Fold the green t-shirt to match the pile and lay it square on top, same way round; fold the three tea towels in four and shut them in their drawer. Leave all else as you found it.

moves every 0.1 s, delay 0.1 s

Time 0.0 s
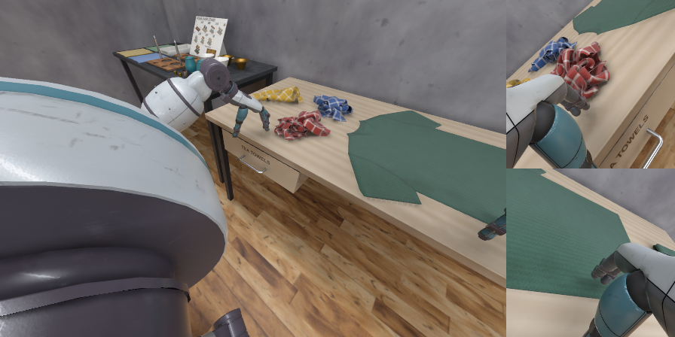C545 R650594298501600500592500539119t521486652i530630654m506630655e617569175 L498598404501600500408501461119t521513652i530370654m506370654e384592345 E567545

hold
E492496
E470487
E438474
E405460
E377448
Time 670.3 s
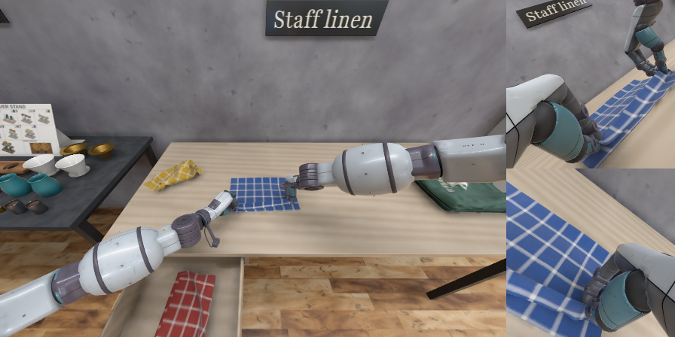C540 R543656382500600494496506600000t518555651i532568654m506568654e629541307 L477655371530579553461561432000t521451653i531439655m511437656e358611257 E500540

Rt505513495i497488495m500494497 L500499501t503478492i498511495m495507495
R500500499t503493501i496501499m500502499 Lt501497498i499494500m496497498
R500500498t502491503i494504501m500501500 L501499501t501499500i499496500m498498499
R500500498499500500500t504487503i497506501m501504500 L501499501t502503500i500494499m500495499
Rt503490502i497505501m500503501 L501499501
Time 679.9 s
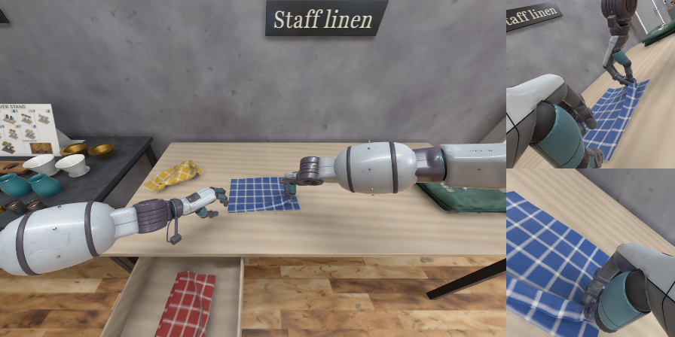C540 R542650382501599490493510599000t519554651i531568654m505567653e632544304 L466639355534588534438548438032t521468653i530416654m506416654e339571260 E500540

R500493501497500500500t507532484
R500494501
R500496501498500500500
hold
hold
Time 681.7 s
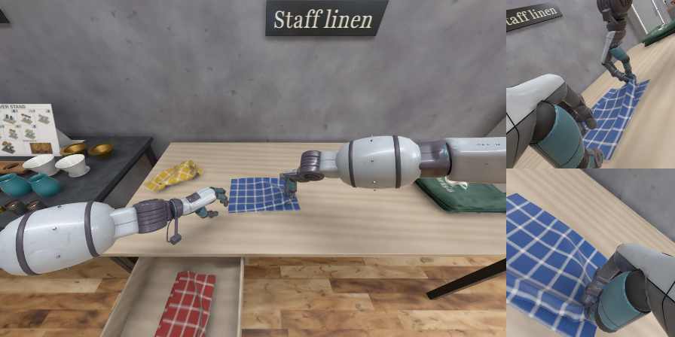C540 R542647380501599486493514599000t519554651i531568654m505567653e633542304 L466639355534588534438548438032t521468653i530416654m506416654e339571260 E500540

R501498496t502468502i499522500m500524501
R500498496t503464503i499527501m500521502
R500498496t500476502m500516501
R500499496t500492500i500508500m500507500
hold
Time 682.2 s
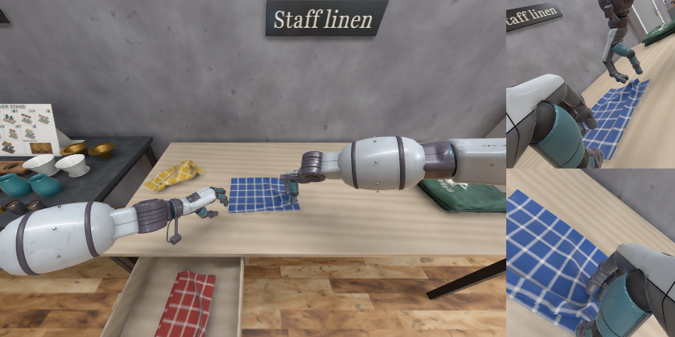C540 R542646378501599486493514599054t521520653i530595655m506594654e634542302 L466639355534588534438548438032t521468653i530416654m506416654e339571260 E500540

R499499499
hold
R500500500
hold
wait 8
R502499500501498500500
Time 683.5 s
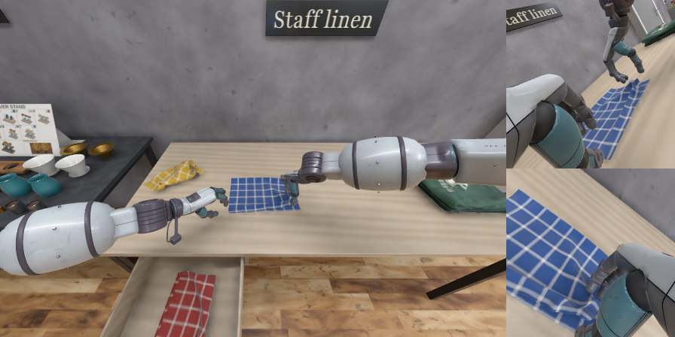C540 R542646377501599486493514599056t521520653i530596654m506596654e634542302 L466639355534588534438548438032t521468653i530416654m506416654e339571260 E500540

R504497499502495500500e507495494
R507495498502492501500e509494491
R509494497502489501500e512495488
R510492498503488501500e515495485
R510493497503487502500e514495485
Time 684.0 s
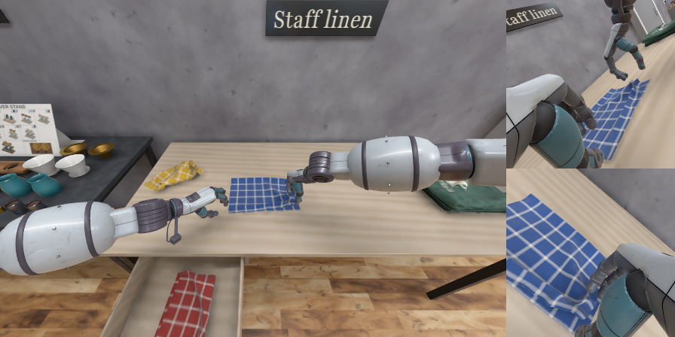C540 R546643376502600491477509597056t521520653i530596654m506596654e640539297 L466639355534588534438548438032t521468653i530416654m506416654e339571260 E500540

R510492497503487502500
R511493497503487502500
R511493498503487502500
R511493498503487501500
R510494497503488501500
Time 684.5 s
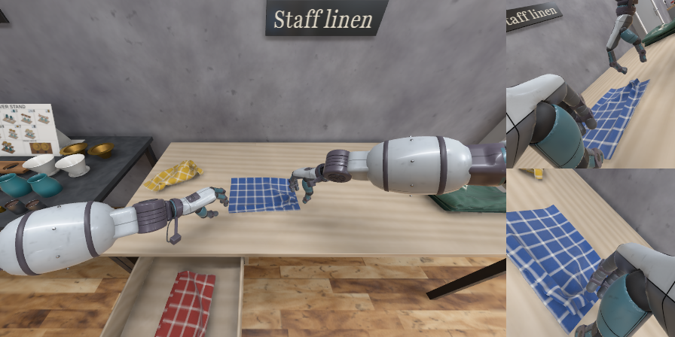C540 R551639375501600497454503589056t521520653i530596654m506596654e646536289 L466639355534588534438548438032t521468653i530416654m506416654e339571260 E500540

R509494498502490501500
R506495499501492501500e504491494
R504497499501495501500e502493496
hold
hold
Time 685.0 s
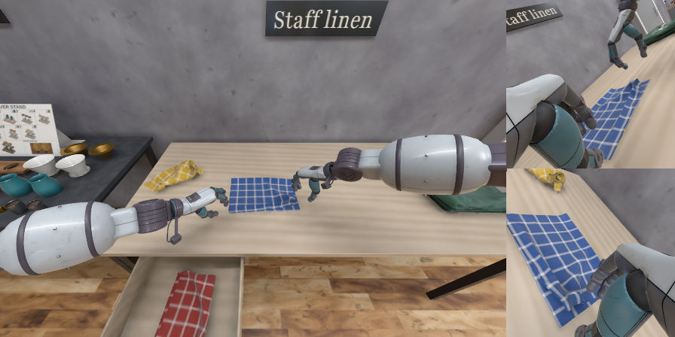C540 R554637375500600501443499582056t521520653i530596654m506596654e649534286 L466639356534588534438548438032t521468653i530416654m506416654e340572261 E500540

hold
hold
R504500501501497501500t500502500i500499500m500499500
R508501501502495503500t500506500i500495500m500495500e508507490
R511503502503493505500i500492500m500496500e511513486
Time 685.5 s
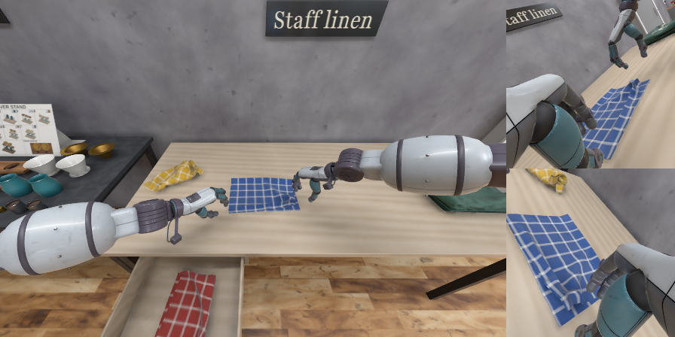C540 R556637375498600502440497580052t521522653i530594654m506594654e650535284 L466639355534588534438548438032t521468653i530416654m506416654e340572260 E500540

R513505502504491506500t500505500i500495500m500496500e511512485 L500500500
R513503504506490507500t500504500i500496500m500496500e510511485
R511505503506489507500t500503500i500497500m500496500e510518485
R510506504505489508500t500500499i500499500m500501500e510527484
R509505504505490508500t501512498i500492499m500497500e509534483
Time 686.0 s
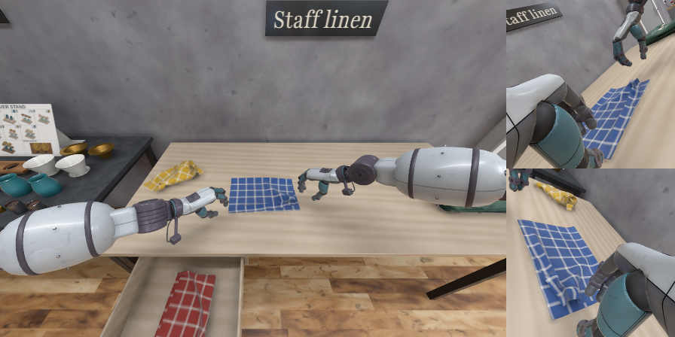C540 R561640377485598509427483567040t522528653i530587654m506588654e656544276 L465639355534588534438548438032t521468653i530416654m506416654e339571260 E500540

R508505504506490508500t500502500i500499500m500498500e507535484
R507507503506489508500t500509499i500494499m500496500
R505506503507488508500t501520495i500487497m500492498
R504506502507488508500t499496501i500503501m500500501
R503508501506488508500
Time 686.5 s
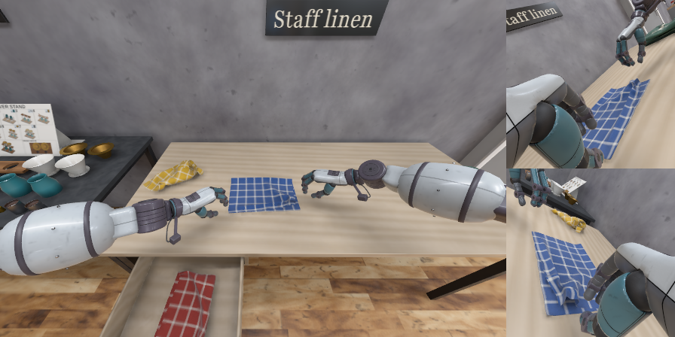C540 R564642379469594516419466548015t522544650i530576653m506582653e657562269 L465639355534588534438548438032t521468653i530416654m506416654e339571260 E500540

R502508501505488508500t499486503m500504501
R499508502504488509500i500503500e491532500
R497508502503488509500e487535503 L500500500
R495510502503488509500e484536507
R492510503502488510500e481535510
